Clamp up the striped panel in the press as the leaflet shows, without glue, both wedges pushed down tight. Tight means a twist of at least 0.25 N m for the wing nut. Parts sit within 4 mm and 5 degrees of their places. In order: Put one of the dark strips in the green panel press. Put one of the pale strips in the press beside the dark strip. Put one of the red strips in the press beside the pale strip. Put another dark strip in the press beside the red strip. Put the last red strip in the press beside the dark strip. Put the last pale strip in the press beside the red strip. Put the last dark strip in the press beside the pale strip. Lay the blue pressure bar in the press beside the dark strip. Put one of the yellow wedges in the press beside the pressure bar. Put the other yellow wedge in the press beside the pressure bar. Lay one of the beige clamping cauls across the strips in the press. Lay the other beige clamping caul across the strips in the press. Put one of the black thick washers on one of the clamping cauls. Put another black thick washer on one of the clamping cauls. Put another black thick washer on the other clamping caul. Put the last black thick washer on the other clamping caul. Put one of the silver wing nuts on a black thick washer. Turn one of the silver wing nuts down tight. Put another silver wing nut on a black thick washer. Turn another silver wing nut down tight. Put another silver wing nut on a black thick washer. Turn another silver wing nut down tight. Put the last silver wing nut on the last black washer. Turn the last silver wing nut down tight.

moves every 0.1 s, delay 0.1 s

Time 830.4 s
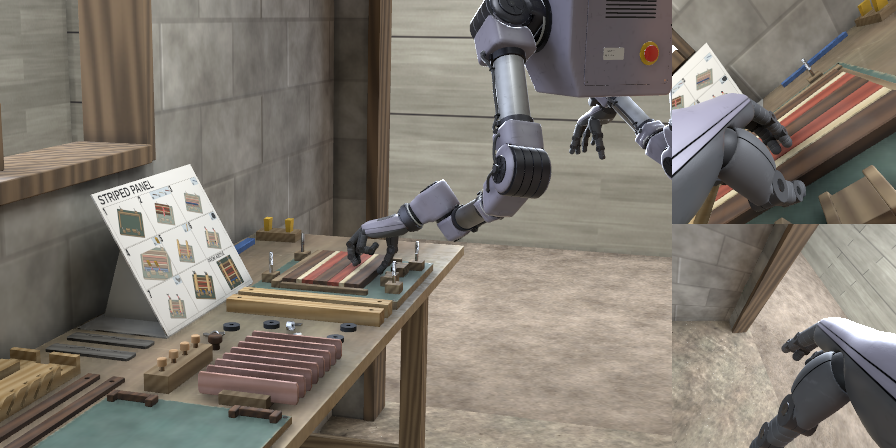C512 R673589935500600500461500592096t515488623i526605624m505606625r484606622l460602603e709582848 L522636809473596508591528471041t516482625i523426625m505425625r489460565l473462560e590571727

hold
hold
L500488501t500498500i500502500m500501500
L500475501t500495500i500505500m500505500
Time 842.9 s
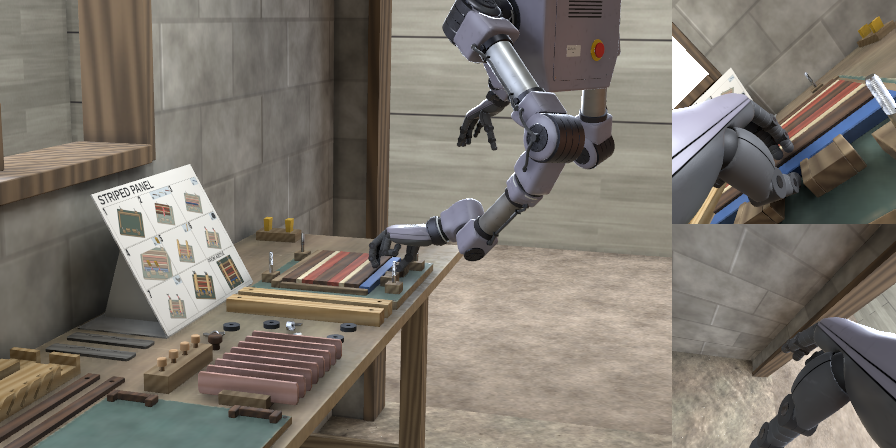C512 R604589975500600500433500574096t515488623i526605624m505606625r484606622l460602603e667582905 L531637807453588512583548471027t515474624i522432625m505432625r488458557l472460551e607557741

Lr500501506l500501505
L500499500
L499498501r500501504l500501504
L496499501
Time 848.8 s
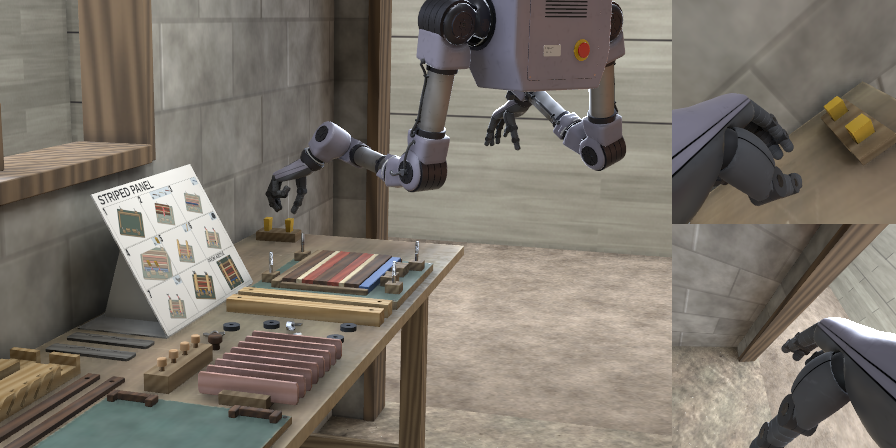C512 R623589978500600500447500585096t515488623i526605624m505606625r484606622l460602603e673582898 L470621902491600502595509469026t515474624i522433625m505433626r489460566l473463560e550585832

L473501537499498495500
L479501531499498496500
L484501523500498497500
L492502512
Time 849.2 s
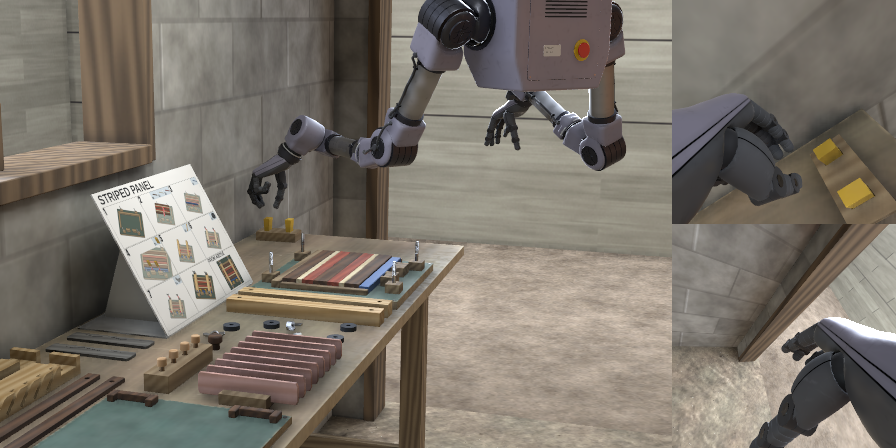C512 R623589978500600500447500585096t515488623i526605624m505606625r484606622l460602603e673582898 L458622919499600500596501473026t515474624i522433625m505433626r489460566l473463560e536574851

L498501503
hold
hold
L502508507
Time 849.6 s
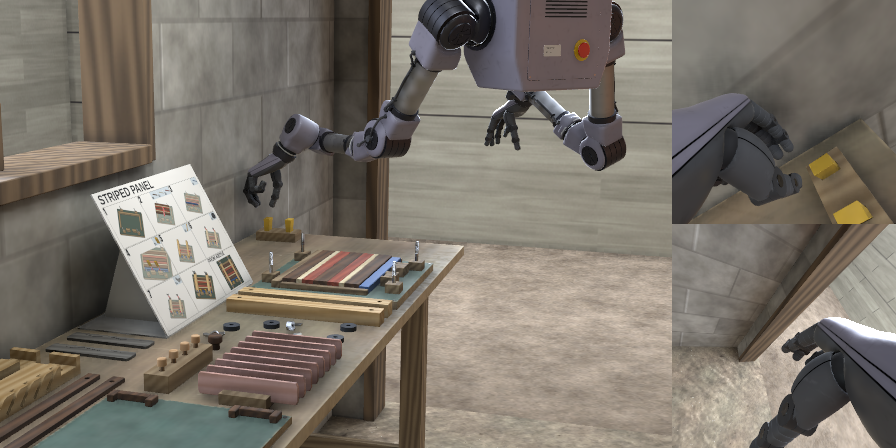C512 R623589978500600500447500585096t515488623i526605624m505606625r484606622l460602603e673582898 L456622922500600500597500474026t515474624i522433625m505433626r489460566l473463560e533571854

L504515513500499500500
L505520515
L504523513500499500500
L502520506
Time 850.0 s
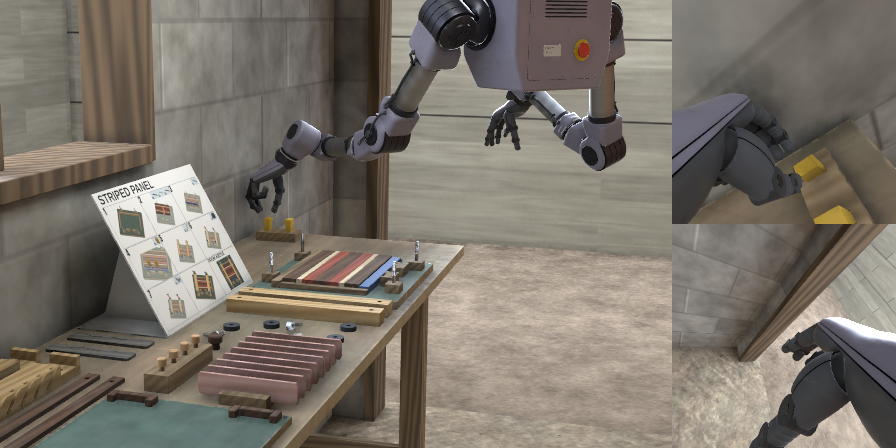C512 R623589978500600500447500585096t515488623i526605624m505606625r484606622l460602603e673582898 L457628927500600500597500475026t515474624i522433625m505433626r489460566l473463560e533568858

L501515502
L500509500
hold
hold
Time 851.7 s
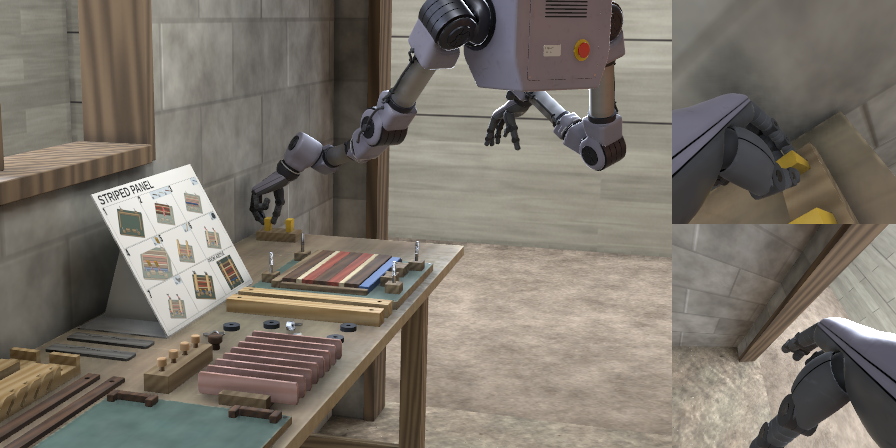C512 R623589978500600500447500585096t515488623i526605624m505606625r484606622l460602603e673582898 L458635928500600500597500475010t515467624i521441625m505442626r489460565l473462558e532565861

L500472500r500500497
L500460500l500500498
L502455497r500500497l500500498
L510462483500500500500
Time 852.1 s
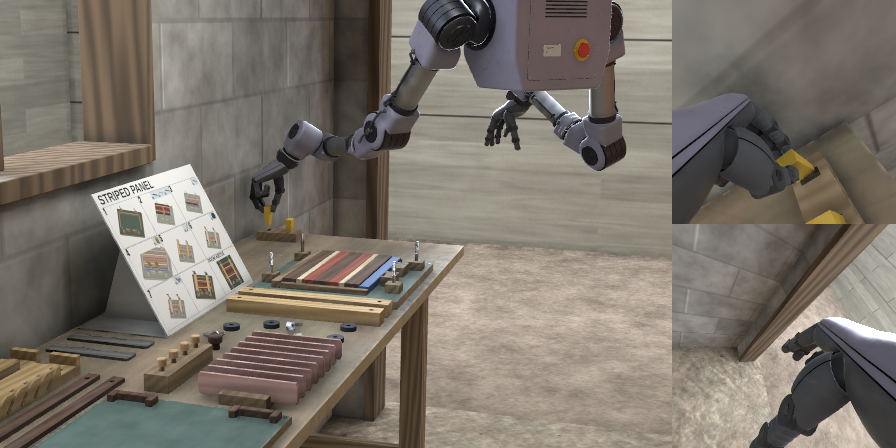C512 R623589978500600500447500585096t515488623i526605624m505606625r484606622l460602603e673582898 L458624928500600500597500475009t515466624i522441625m505442626r489460561l473462555e533567859

L520475468501501501500i499518492r500499497l500499498
L527488456
L528495453501501500500
L528498453r500499498l500499498
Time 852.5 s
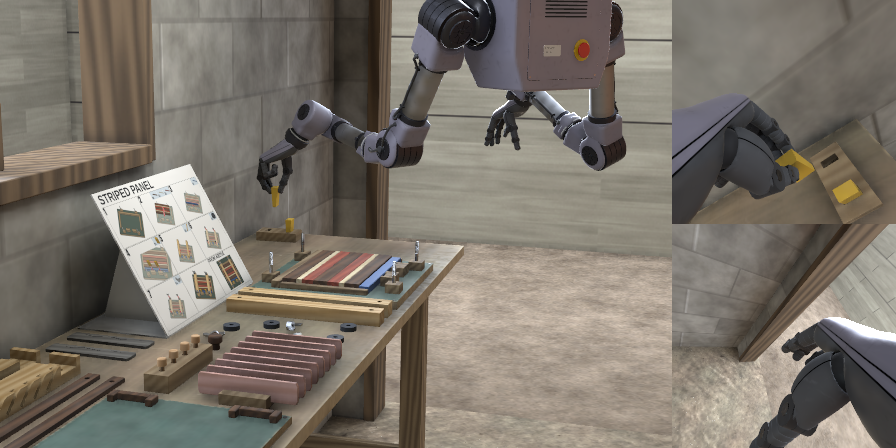C512 R623589978500600500447500585096t515488623i526605624m505606625r484606622l460602603e673582899 L465612916499600502597502475009t515466624i521441625m505442626r488459558l473462553e541577848

L528500452501500500500
L528502452501501500500
L528503452501501500500r500499499l500499499
L527503454501501500500
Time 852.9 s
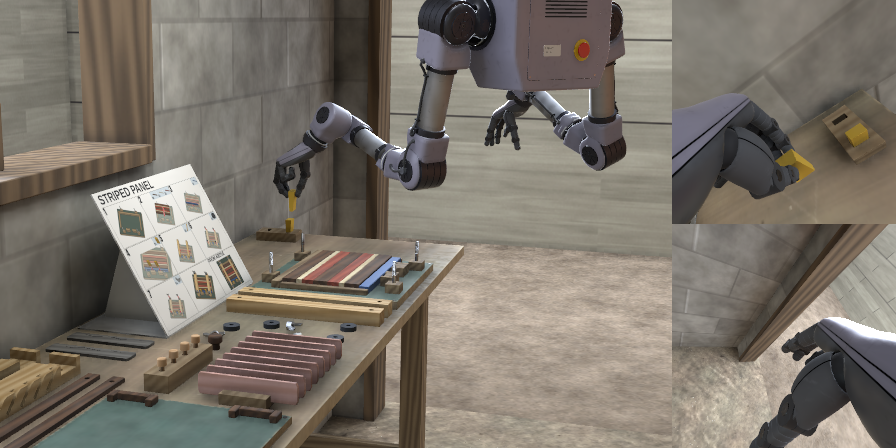C512 R623589978500600500447500585096t515488623i526605624m505606625r484606622l460602603e673582899 L477611896498600504596503474009t515466624i521441625m505442626r488458556l472461551e553586828

L525503458501500500500
L521504465501500500500
L515503474
L508501485
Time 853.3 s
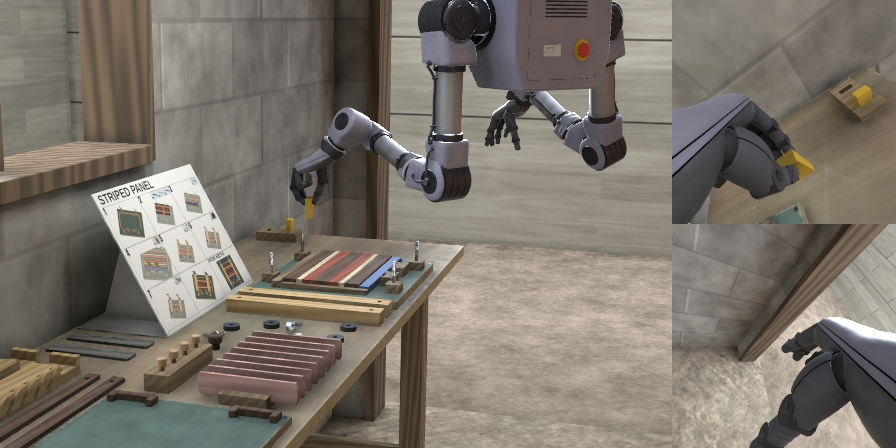C512 R623589978500600500447500585096t515488623i526605624m505606625r484606622l460602603e673582899 L488612878497600507596504473009t515466624i521441625m505442626r488457555l472460551e565589810

hold
hold
hold
B499499500
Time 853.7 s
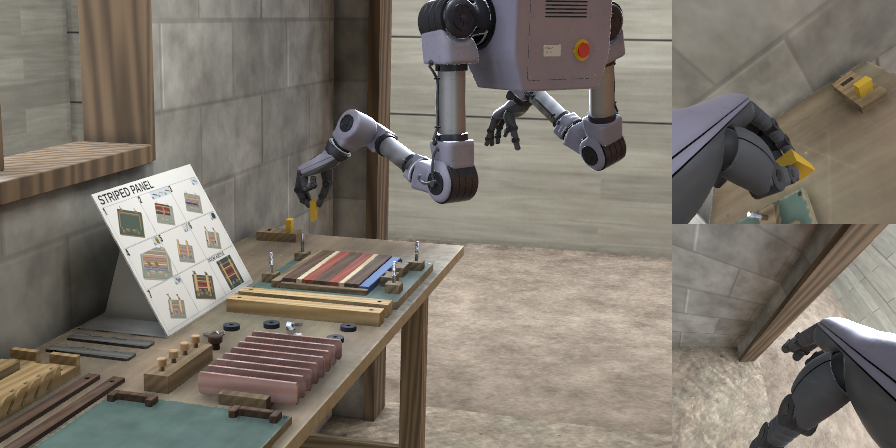C512 R623589978500600500447500585096t515488623i526605624m505606625r484606622l460602603e673582898 L490613874498600507596504473009t515466624i521441625m505442626r488457555l472460551e567588806

B493494500
L501501500 B482485500
B474477500
B474477500
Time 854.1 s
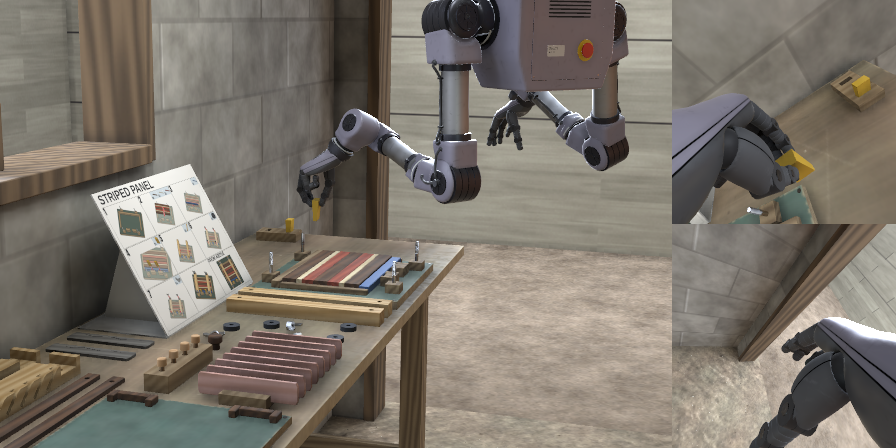C512 R626589977500600500447500585096t515488623i526605624m505606625r484606622l460602603e677582897 L493612873497600506596504473009t515466624i521441625m505442626r488457555l472460551e571589805

B482484500
hold
hold
hold
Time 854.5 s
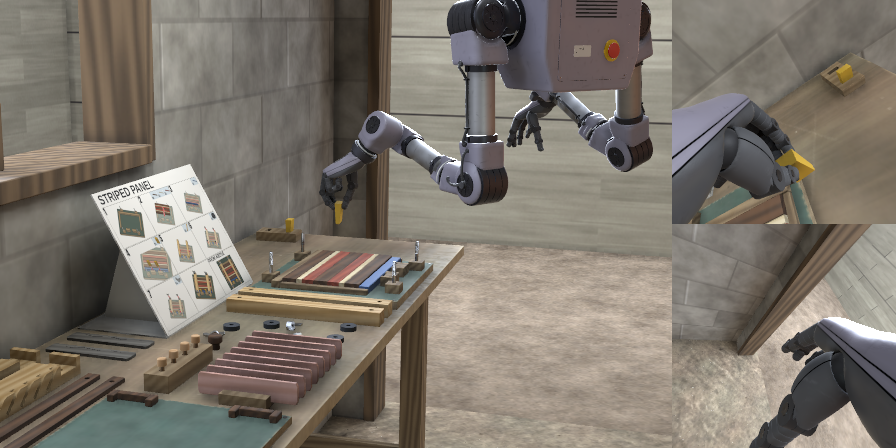C512 R638589973500600500447500585096t515488623i526605624m505606625r484606622l460602603e688582894 L505613869498600506596504473009t515466624i521441625m505442626r488457555l472460551e582588802

hold
hold
hold
L507499487
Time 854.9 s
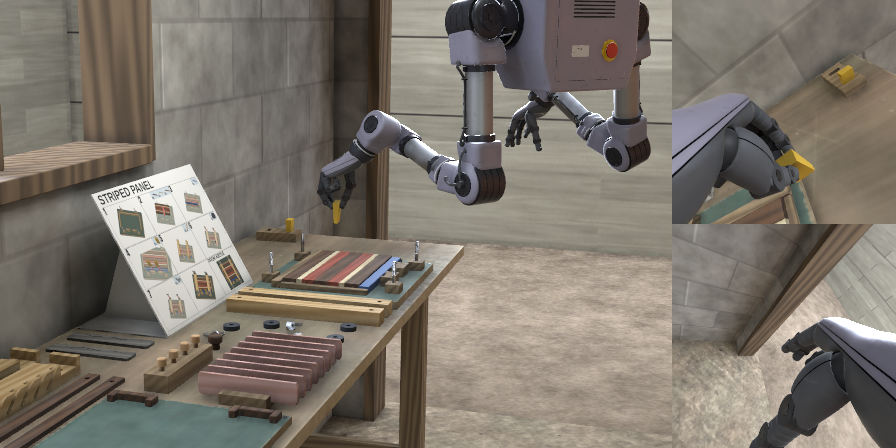C512 R637589974500600500447500585096t515488623i526605624m505606625r484606622l460602603e687582894 L504613870498600506596504473009t515466624i521441625m505442626r488457555l472460551e581588802

L516498473501500500500
L523498461502501500500
L526497455
L529497451502501501500
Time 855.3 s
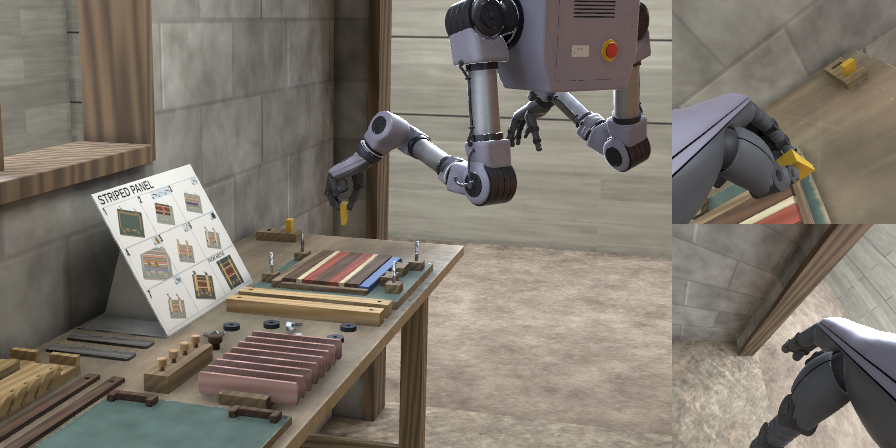C512 R637589974500600500447500585096t515488623i526605624m505606625r484606622l460602603e687582894 L510612860498600508596504472009t515466624i521441625m505442626r488457555l472460551e587587790

L530499451
L530501449502501500500
L529502450502501500500
L529503449502501500500
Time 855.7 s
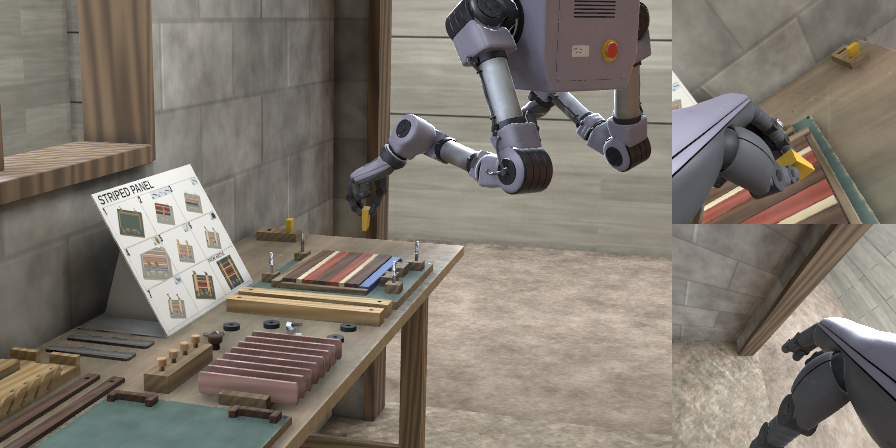C512 R637589974500600500447500585096t515488623i526605624m505606625r484606622l460602603e687582894 L523611839497599511596506471009t515466624i521441625m505442626r488457555l472460551e600574764

L528505453502501500500
L522513462
L515522475501500500500
L508525488
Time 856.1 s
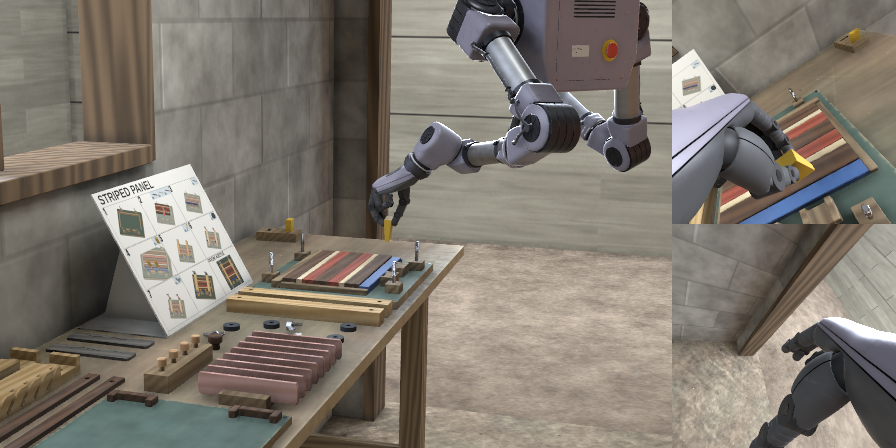C512 R637589973500600500447500585096t515488623i526605624m505606625r484606622l460602603e687582894 L534614818496599513595507470009t515466624i521441625m505442626r488457555l472460551e606551740

L503523496
L499514500
hold
L500500500
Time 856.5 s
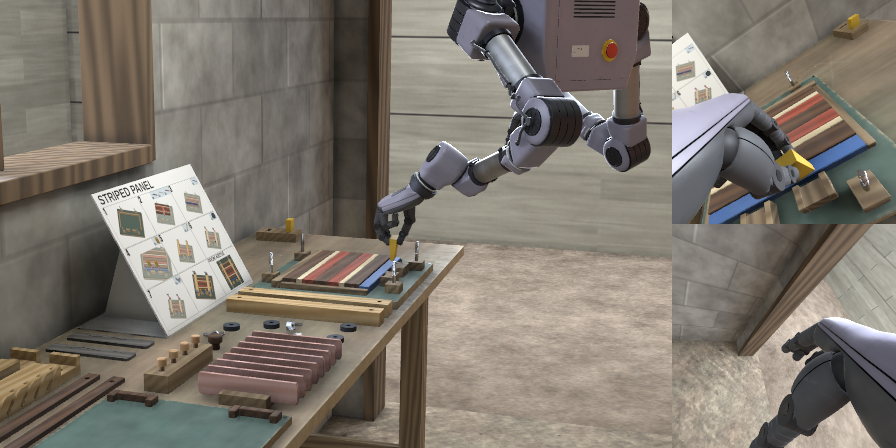C512 R637589974500600500447500585096t515488623i526605624m505606625r484606622l460602603e687582894 L536623815496599514595508470009t515466624i521441625m505442626r488457555l472460551e605549739

hold
L500500501
L500502501
L500505500500500501500
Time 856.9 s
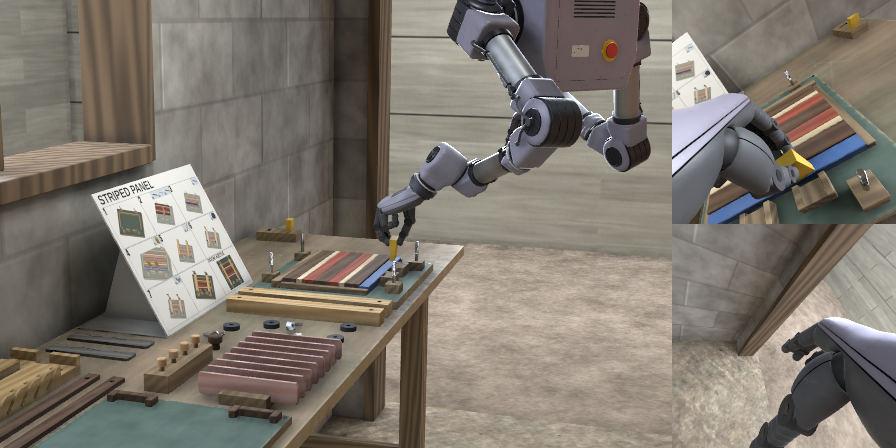C512 R637589974500600500447500585096t515488623i526605624m505606625r484606622l460602603e687582894 L536623816496599514595507470009t515466624i521441625m505442626r488457555l472460551e606549740

L500506500
L500506500499501501500
L500505500
L501504500497500501500
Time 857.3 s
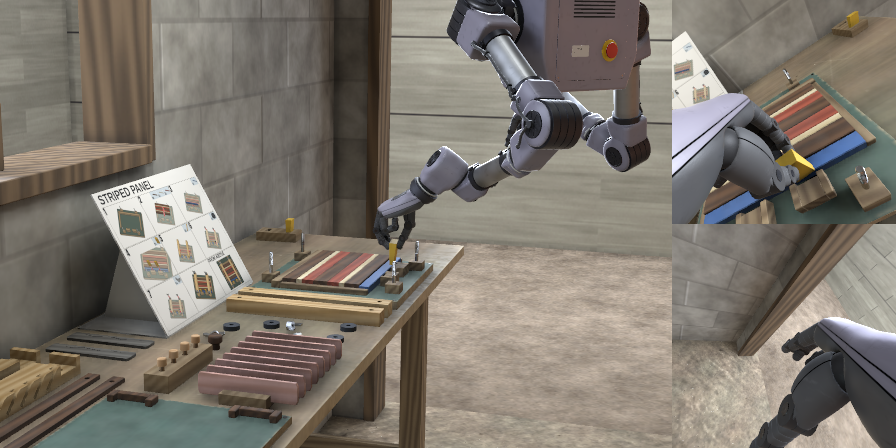C512 R637589974500600500447500585096t515488623i526605624m505606625r484606622l460602603e687582894 L536626816495599513595509470009t515466624i521441625m505442626r488457555l472460551e606551741

L501503501494500502500
L502502503492500503500
L503502504493500503500
L503503502495500501500
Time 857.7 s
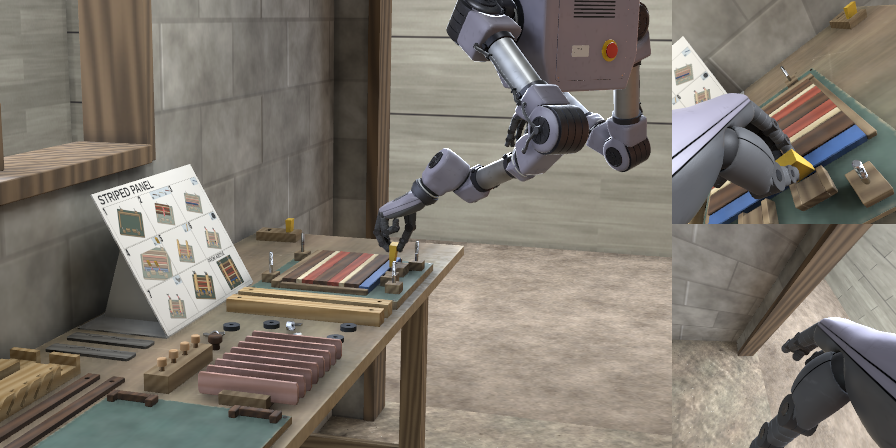C512 R637589974500600500447500585096t515488623i526605624m505606625r484606622l460602603e687582894 L536627816492600505595509469009t515466624i521441625m505442626r488457555l472460551e611554746

L501504500
L500505500
L500506500
L500506500
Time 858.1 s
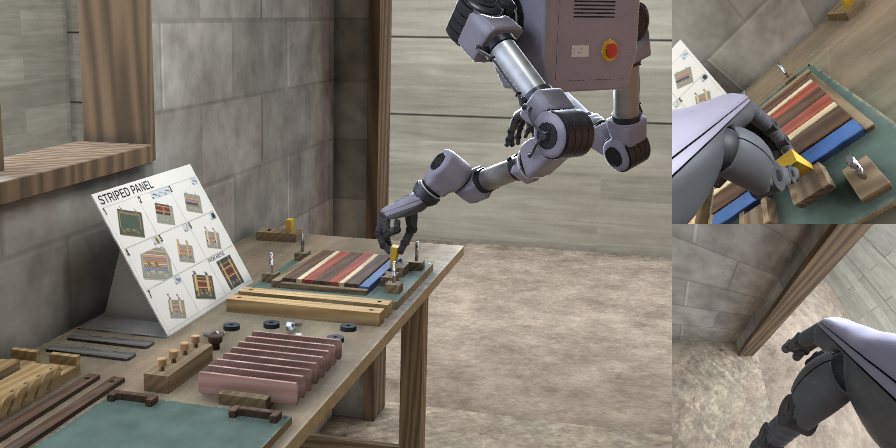C512 R637589974500600500447500585096t515488623i526605624m505606625r484606622l460602603e687582894 L537629816491600501595509468009t515466624i521441625m505442626r488457555l472460551e614556750

L500506500
L500504500
hold
hold
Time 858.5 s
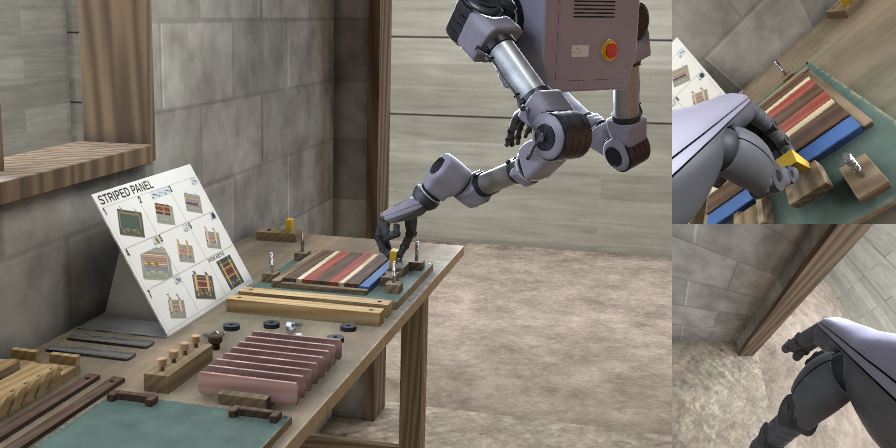C512 R637589974500600500447500585096t515488623i526605624m505606625r484606622l460602603e687582894 L536631816491600501594509468009t515466624i521441625m505442626r488457555l472460551e613557750

Lt503478492i499511496m500512495
Lt500496499i500502499m500502499
Lt500501500i500499500m500499500
hold
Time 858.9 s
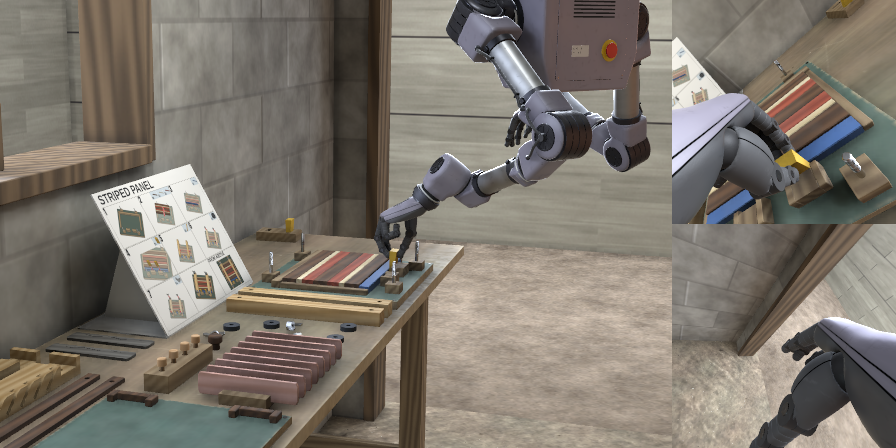C512 R637589974500600500447500585096t515488623i526605624m505606625r484606622l460602603e687582894 L536631816491600501595509468011t514466624i522440625m505441626r488457555l472460551e613557750

Lt500501500i500499500
Lm500500499
Lt500504500i500497500m500497500
Lt500507500i501492500m500491499r500501504l500501503
Lm500491499r500501505l500501504
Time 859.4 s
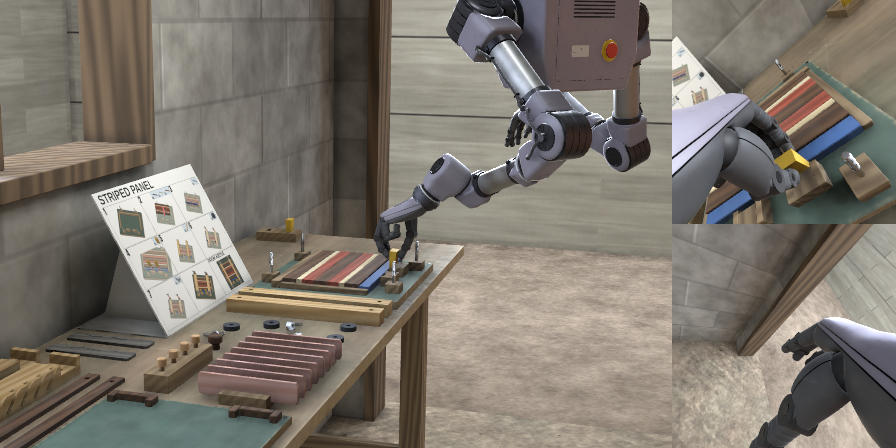C512 R637589974500600500447500585096t515488623i526605624m505606625r484606622l460602603e687582894 L537631816491600501595508469017t514469624i522437625m505438626r488457555l472460551e613557750

Lt501503500i500496500m500495499r500500507l500501505
Lm500500499r500501506l500501505
Li500501500m500502500r500501505l500501504
L500494500i500501500l500501503
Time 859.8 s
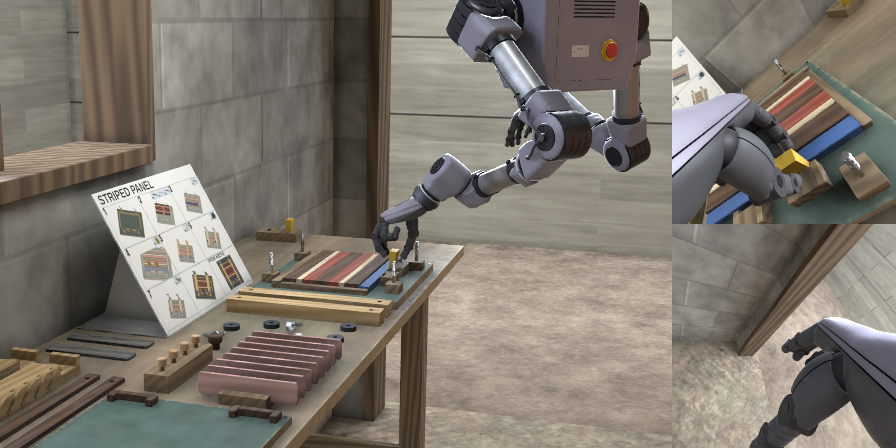C512 R637589974500600500447500585096t515488623i526605624m505606625r484606622l460602603e687582894 L537631816491600501595508469027t515474624i522432625m505431625r489459563l473462557e613557750

L500480501r500501502
L494473508
L482480526500499500500l500500501
L472491543500499499500
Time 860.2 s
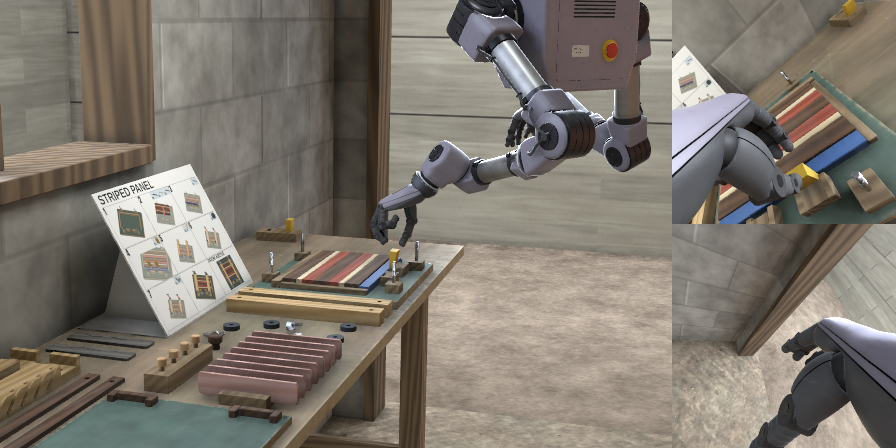C512 R637589973500600500447500585096t515488623i526605624m505606625r484606622l460602603e687582894 L535623819491600501595508469026t515474624i522433625m505432625r489460566l473462559e615556750

L467495552
L467497551499499499500
L467497551499499499500
L467497551500499499500
